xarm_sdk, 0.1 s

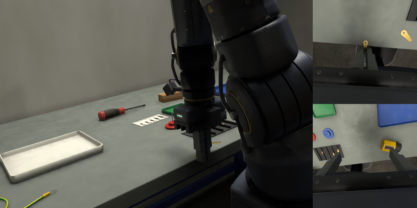R 469 -176 234, 0 0 -100, 0 -100 0, 110. L 259 177 9, 0 0 -100, 6 -100 0, 5. Camera -192 552 288, 83 -50 -25, -54 -84 -11
right.set_servo_cartesian([468.9, -175.5, 233.8, 180.0, 0.1, 0.0])
right.set_gripper_position(850)
left.set_servo_cartesian([258.6, 176.6, 9.3, -180.0, 0.1, 3.4])
left.set_gripper_position(41)

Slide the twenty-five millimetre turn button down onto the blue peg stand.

right.set_servo_cartesian([469.0, -175.5, 233.8, 180.0, 0.0, 0.0])
left.set_servo_cartesian([258.6, 176.8, 14.7, -180.0, 0.1, 3.4])
left.set_gripper_position(55)
